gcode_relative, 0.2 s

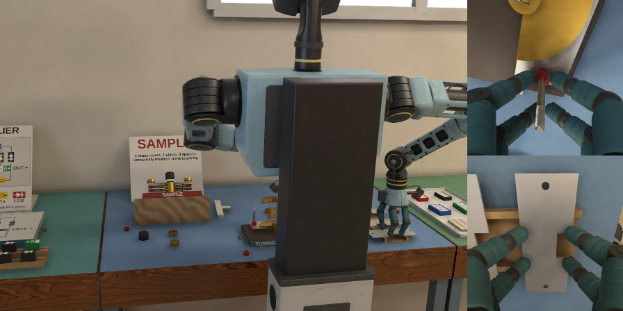R 268 -376 31, 0 0 -100, -100 0 0, 34, tips 19 -24 131, 19 27 131, -19 26 131, -19 -24 131. L 366 -103 47, 2 -8 -100, 97 25 0, 13, tips 18 12 130, 19 -17 131, -19 -8 128, -19 8 128. Base. Camera -1118 403 666, 95 -19 -26, -19 -98 2

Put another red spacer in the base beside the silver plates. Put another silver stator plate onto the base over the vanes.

T1 G91 G1 X4.1 Y13.7 Z23.2 A0.0 B0.0 C0.0 S19.0
T2 G91 G1 X-0.2 Y-0.2 Z2.9 A0.0 B0.0 C0.0 S26.7
T2 M100 (thumb) 0.0 6.0 0.1
T2 M100 (index) 0.0 -5.6 -0.1
T2 M100 (middle) 0.0 -7.9 1.5
T2 M100 (ring) 0.0 7.4 1.7
